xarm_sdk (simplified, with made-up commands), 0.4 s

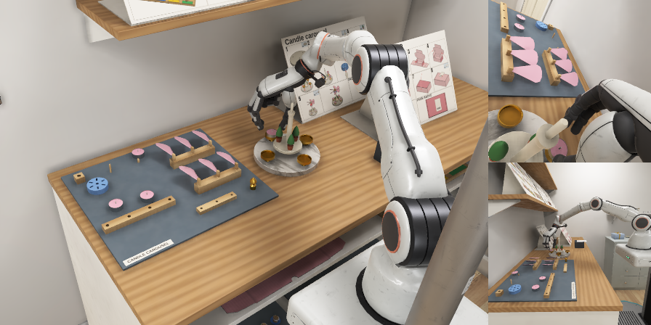R 754 -245 85, 1 2 -100, 65 76 2, 46, tips 21 32 177, 34 100 178, 9 100 177, -14 57 84, -31 58 75. Base. Camera -215 617 898, 63 -49 -60, -59 -80 4
arm.set_servo_cartesian([753.8, -244.9, 85.3, 178.6, -0.4, 139.1])
arm.set_gripper_position(288)
arm.move_thumb(20.8, 32.5, 176.9)
arm.move_index(33.7, 99.9, 178.2)
arm.move_middle(8.6, 100.2, 177.5)
arm.move_ring(-13.8, 57.3, 83.9)
arm.move_little(-31.5, 57.9, 75.3)
base.move(0.0, 0.0, 0.0)

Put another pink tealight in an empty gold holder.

arm.set_servo_cartesian([760.9, -168.6, 117.6, 178.7, -0.5, 140.1])
arm.set_gripper_position(296)
arm.move_thumb(20.9, 31.7, 176.9)
arm.move_index(33.8, 99.6, 178.1)
arm.move_middle(8.5, 100.7, 177.5)
arm.move_ring(-14.1, 57.7, 89.8)
arm.move_little(-30.5, 56.3, 83.9)
